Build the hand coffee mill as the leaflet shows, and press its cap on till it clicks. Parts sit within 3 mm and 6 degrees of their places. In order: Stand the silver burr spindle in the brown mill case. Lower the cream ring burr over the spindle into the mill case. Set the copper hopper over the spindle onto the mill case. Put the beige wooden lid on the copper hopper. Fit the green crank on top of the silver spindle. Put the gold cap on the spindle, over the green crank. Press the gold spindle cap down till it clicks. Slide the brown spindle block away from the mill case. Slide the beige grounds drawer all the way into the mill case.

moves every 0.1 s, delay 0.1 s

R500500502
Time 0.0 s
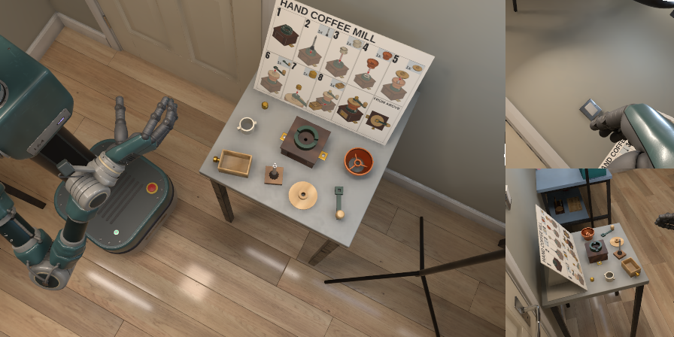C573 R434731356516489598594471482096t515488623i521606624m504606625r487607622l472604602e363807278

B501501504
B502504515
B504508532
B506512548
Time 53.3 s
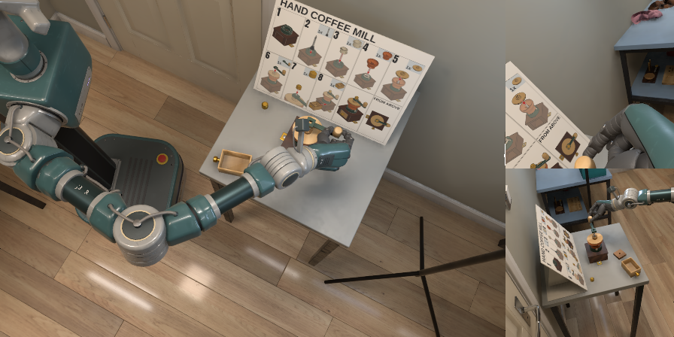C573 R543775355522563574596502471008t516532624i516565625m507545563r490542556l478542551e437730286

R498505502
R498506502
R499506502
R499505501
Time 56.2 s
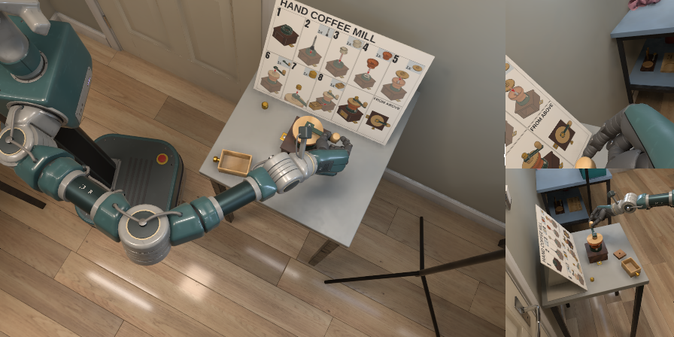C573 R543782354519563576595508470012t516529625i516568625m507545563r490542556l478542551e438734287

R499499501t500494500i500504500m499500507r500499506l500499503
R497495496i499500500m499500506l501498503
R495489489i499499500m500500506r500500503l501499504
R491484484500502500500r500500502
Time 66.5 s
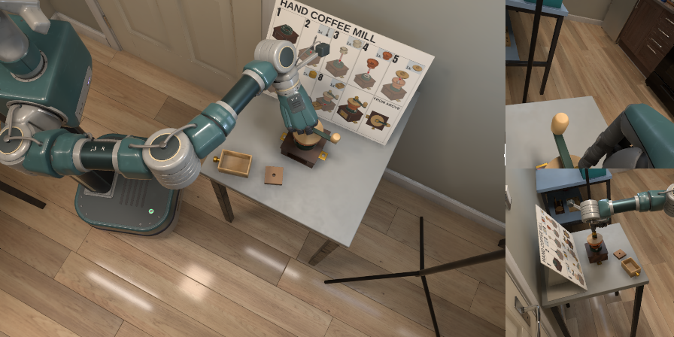C573 R527778363522597507532499405000t514541625i517553626m506543572r490540564l479539557e451725323

Rm500500497r500501498l500501498
Rr500501498
R499501501m500500498r500501498
R499504501i501495498l500500499
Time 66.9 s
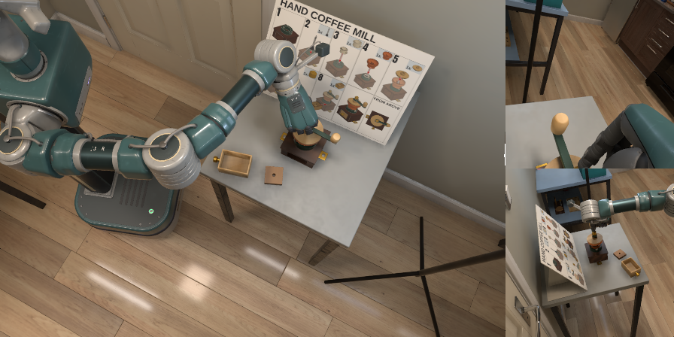C573 R527778363522597507532499405000t514541624i517552626m506543570r490541562l478540556e451725323

R499506501i501494498
R499508501t501506498r500500499
R500511501t501509498i501491497
R500513500
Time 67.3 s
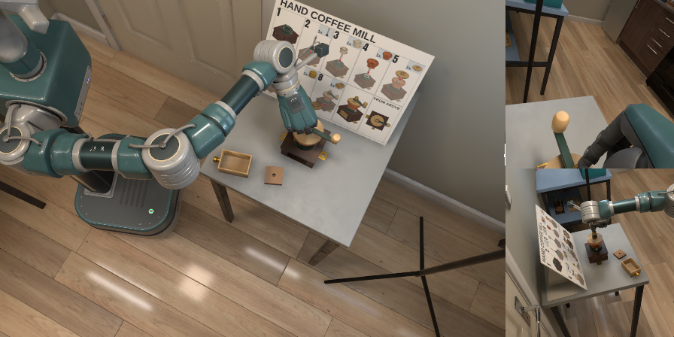C573 R527778363523597507532499405000t515542624i517553626m506543569r490541561l478540555e451726323

R500516500
R500518500t501510497
R500521500i501490496
R500523500m500501499
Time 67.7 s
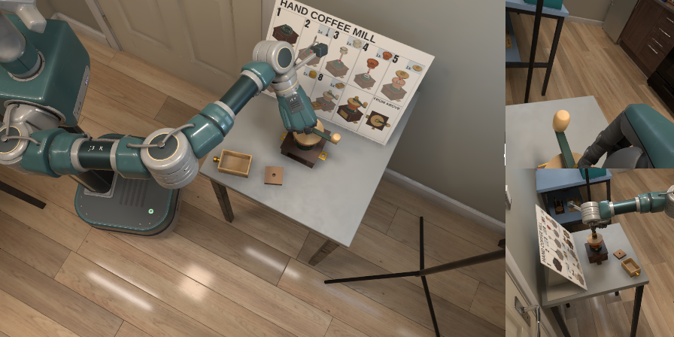C573 R527779363524597507532499405000t515542625i517552626m506543569r490541561l478540555e451726323

R501524499
hold
hold
hold
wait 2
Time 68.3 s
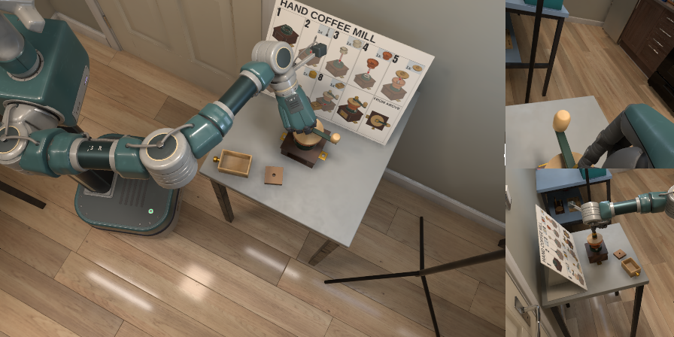C573 R527779363525597507532499405000t515542625i517552626m506544568r490541561l478540555e451727323

hold
hold
hold
hold
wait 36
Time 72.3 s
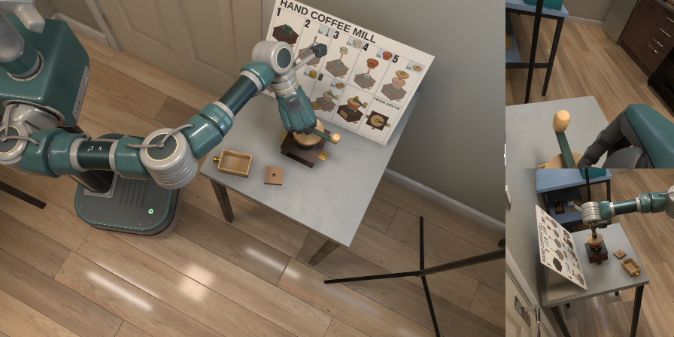C573 R527779363525597507532499405000t515542625i517552626m506544568r490541561l478540555e451727323

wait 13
R499517502
R497511503
R497508504
R496506504
hold
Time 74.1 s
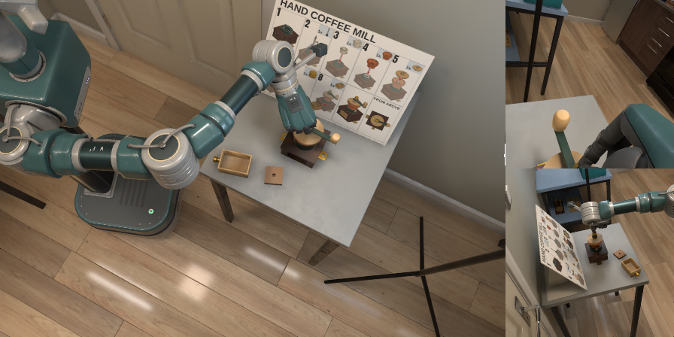C573 R526779363523597507532499405000t515543625i517553626m506544568r490541561l478540555e451726323

R496506503
R498506502
R500506501
R500505501
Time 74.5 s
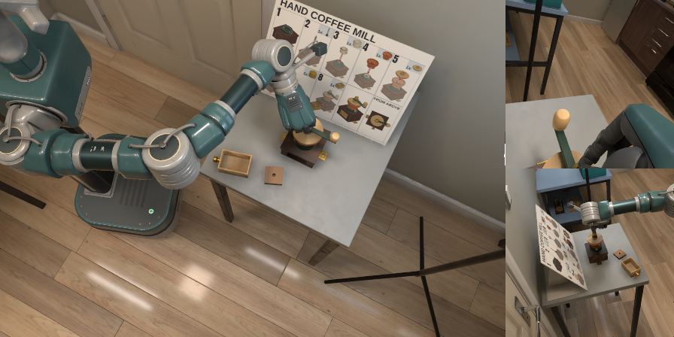C573 R526778364523597507532499405000t515543625i517553626m506544568r490541561l478540555e451726323

R500503501
R499501501
R499498501
R497492501
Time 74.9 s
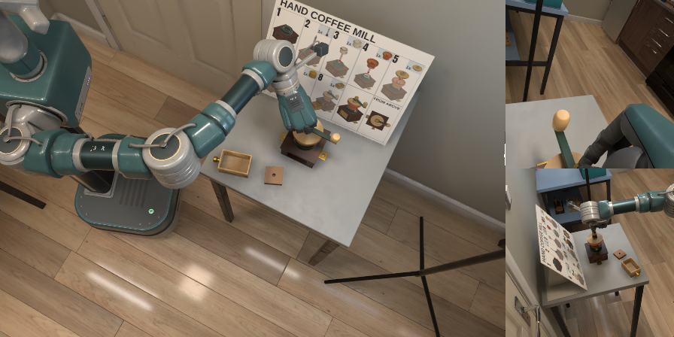C573 R526778363523597507532499405000t515543625i517553626m506544568r490541561l478540555e451726323

R496486499500501500500t501508497i501490497
R491489494500504499500t501497500i500501500m500499502r500500501l501500501
R486499488500506499500t501478501i499520501m500499504r500500502l501499502
R480512481500509500500t501466500i499528500m500500506r500501503l501499504
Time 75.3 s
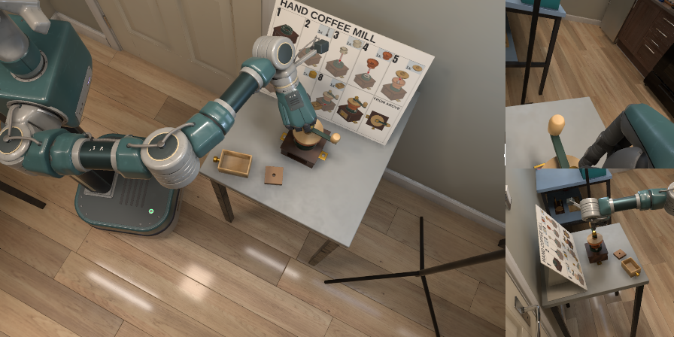C573 R525774362523597506530499405000t514542625i516553626m506544568r490541561l478540555e450723322

R475523475500512500500t500469499i498531499m500500502r500500502
R472536472500514500500m500500502r500500502l500500502
R471545472500514499500
R473552475500513499500i500502500r500499501e497519480
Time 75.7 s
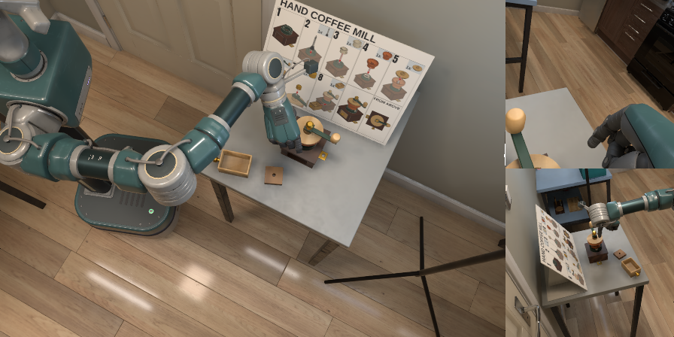C573 R516783353524597503516499401040t515509624i515585626m506543573r490541564l479539559e449726313

R476555479500511500500r500499501e498519486
R482552484500509500500e500520493
R486546488500507500500
R490534492500504500500r500500501
